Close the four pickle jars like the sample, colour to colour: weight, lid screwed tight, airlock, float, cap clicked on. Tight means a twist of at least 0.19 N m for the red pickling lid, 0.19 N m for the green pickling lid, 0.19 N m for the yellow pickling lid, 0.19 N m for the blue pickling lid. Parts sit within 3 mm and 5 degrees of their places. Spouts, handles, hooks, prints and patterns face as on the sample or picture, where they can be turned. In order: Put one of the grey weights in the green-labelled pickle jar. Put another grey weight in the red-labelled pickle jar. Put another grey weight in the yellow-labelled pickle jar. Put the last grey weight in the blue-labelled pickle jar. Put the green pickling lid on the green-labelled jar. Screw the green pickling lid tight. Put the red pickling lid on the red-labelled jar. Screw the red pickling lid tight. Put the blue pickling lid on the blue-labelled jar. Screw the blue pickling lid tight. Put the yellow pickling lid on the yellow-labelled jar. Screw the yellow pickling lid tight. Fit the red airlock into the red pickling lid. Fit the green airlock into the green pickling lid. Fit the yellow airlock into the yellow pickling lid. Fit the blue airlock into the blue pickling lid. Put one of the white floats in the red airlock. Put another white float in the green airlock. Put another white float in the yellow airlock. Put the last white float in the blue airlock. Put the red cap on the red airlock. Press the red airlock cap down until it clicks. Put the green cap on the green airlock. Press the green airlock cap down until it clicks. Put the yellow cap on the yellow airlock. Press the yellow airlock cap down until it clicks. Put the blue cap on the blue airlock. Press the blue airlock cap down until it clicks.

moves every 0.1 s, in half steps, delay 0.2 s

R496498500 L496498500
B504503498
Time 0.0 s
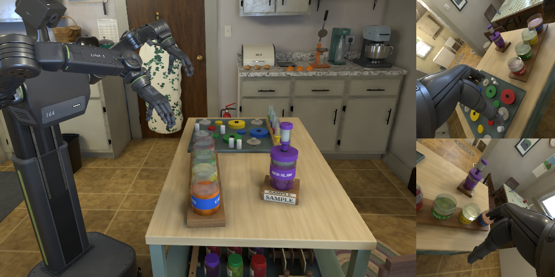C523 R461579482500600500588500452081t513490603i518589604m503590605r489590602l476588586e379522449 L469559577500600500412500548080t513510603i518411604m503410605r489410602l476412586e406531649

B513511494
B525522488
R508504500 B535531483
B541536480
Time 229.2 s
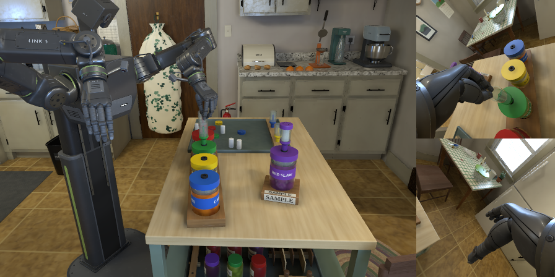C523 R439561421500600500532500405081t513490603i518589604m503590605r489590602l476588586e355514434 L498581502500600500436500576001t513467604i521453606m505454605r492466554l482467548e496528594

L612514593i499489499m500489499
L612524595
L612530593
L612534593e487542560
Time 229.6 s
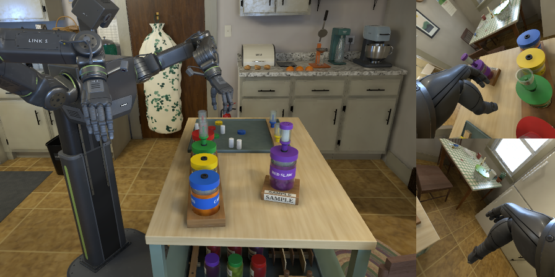C523 R439561421500600500532500405081t513490603i518589604m503590605r489590602l476588586e355514434 L513580514499600500435500576046t512490604i521432606m505431606r492466555l482467550e495532606

L612536593e487536550
L612534595e487534544
L612534595e491530532
L612534595
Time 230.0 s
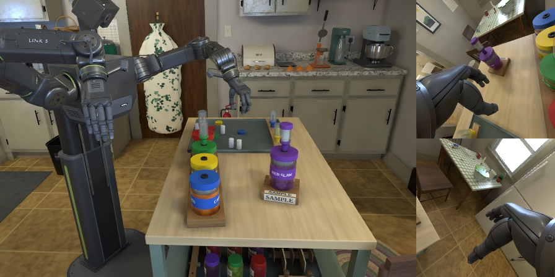C523 R439561421500600500532500405081t513490603i518589604m503590605r489590602l476588586e355514434 L530585528499600500435499576047t512491604i520431606m505431605r492466555l482467550e493539617

L612534593
L612534593500498498500
L610534593
L610538593
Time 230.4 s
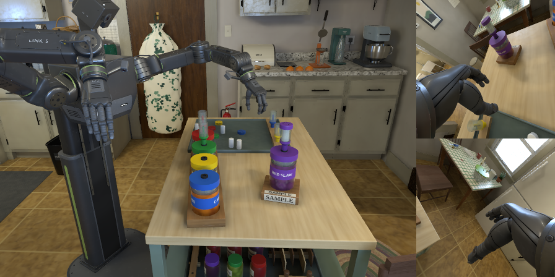C523 R439561421500600500532500405081t513490603i518589604m503590605r489590602l476588586e355514434 L548591542499600500435499576047t512491604i520431606m505431605r492466555l482467550e491544621

L610542591502498498500
L604550588e523526461
L594562578e525532453
L576568562e521534453
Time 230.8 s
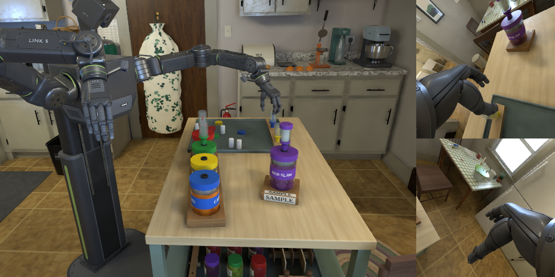C523 R439561421500600500532500405081t513490603i518589604m503590605r489590602l476588586e355514434 L565597555499600500434499576047t512491604i520431606m505431605r492466555l482467550e493548620

L549566541
L525554521
L508534508
hold
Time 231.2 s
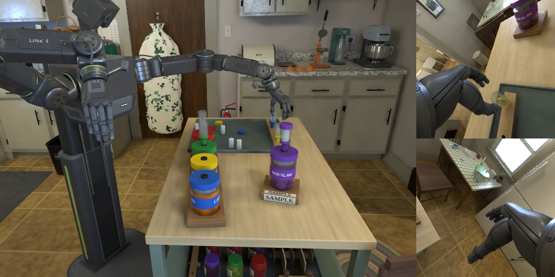C523 R439561421500600500532500405081t513490603i518589604m503590605r489590602l476588586e355514434 L577607565499600500434499575047t512491604i520431606m505431605r492466555l482467550e496553614

hold
hold
hold
hold
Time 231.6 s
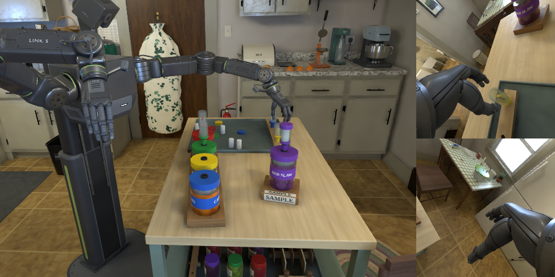C523 R439561421500600500532500405081t513490603i518589604m503590605r489590602l476588586e355514434 L578610565500600501434499575047t512491604i520431606m505431605r492466555l482467550e497555613

hold
L494498498
L494498496
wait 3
L498506502
